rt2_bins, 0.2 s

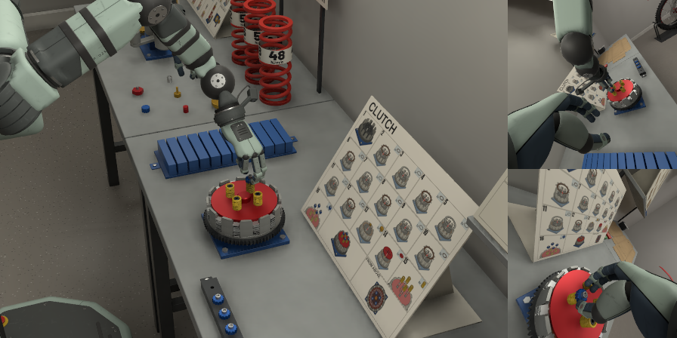R 516 -218 127, 0 -1 -100, 25 -97 1, 24, tips 13 21 103, 20 58 105, 4 58 105, -9 36 47. L 458 31 253, -5 -26 -97, -51 84 -20, 29, tips 13 -18 105, 20 -60 105, 5 -60 106, -8 -34 55. Base. Camera 95 -1469 1054, 27 78 -57, 94 -33 -1

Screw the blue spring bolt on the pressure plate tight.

0 128 128 127 128 128 201 171 128 127 129 128 129 128 129 128 128 129 127 131 128 128 128 128 128 128 163 128 128 128 128 128 128 128 128 128 128 128 128 128 128 128
